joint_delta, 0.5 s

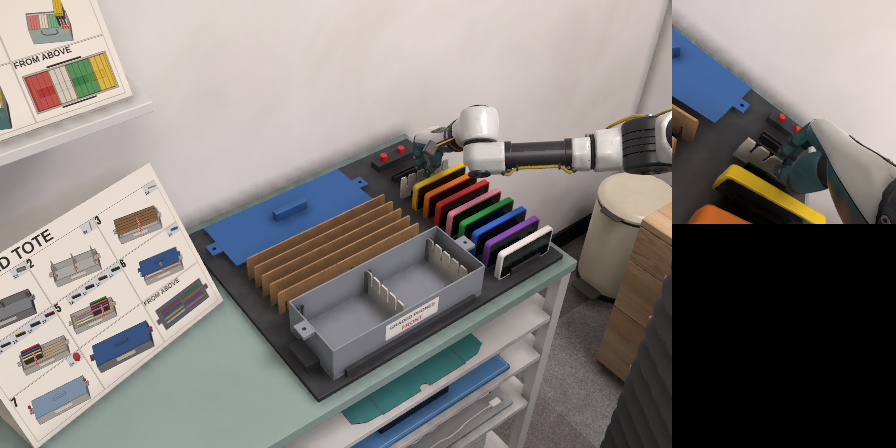R joints 5 42 70 5 -54 61, 416 -644 64, 5 -9 -99, 51 -86 11, 0, tips 15 42 123, 22 53 125, 7 53 125, -10 41 58, -21 40 52. Torso joints 435. Base. Camera 692 678 1106, -4 -74 -67, -100 7 -1

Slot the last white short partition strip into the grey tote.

R458599662593386514500t505538476i497480489m497480487r499502498l500501499 B500500500
